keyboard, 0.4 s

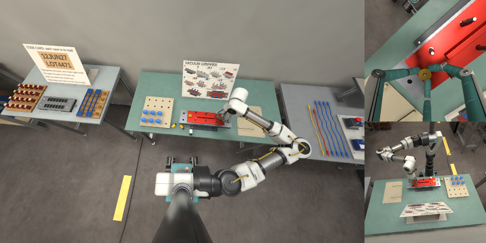R 298 850 354, 0 100 -1, -25 1 97, 22, tips 0 -18 198, 18 2 198, -10 12 198. Base. Camera 955, -1 93 36, 100 1 0

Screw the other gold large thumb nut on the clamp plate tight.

> d1 e8 x16 thumb 0 1 0 index 0 4 1 middle -2 -4 0
